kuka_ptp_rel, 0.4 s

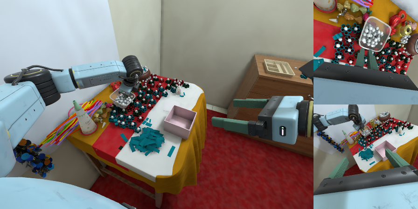R joints 41 36 -32 133 -107 70 9, 381 -37 345, 29 82 -49, 91 -40 -13, 110. L joints 67 50 -75 89 -130 93 135, 524 398 152, 18 41 -90, 97 9 24, 10. Torso joints 317. Camera 97 34 584, 67 30 -68, 41 -91 0

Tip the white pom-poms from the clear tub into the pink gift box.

L: PTP_REL {A1 -2.46, A2 -1.39, A3 -5.87, A4 -2.60, A5 -9.25, A6 0.31, A7 -0.90}
L: GRIP(30.0)
